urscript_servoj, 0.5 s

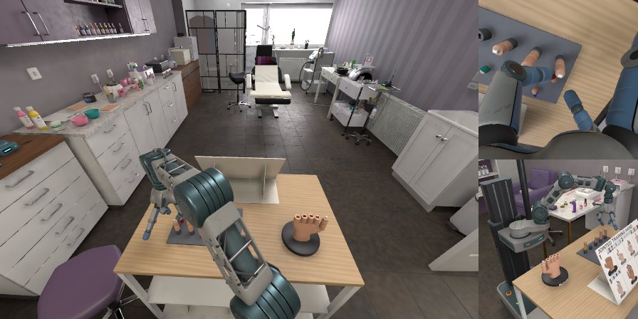R joints -54 3 36 74 1 71 -17, 453 490 143, 0 -1 -100, 38 92 -1, 32, tips 0 -25 157, 124 0 139, 0 26 157, -124 0 138. Torso joints 525. Base. Camera 27 174 753, 80 9 -59, 11 -99 0
servoj([-0.9345, 0.0522, 0.6273, 1.2878, 0.0091, 1.2377, -0.3048])
rq_move(204)
set_thumb([0.000, -0.025, 0.157])
set_index([0.124, 0.000, 0.139])
set_middle([0.000, 0.026, 0.157])
set_ring([-0.124, 0.000, 0.138])
set_torso([0.525])
set_base([0.000, 0.000, 0.0000])

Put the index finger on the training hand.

servoj([-0.9358, 0.0514, 0.6356, 1.2883, 0.0034, 1.2187, -0.2943])
set_thumb([0.000, -0.026, 0.157])
set_base([0.000, 0.000, -0.0001])
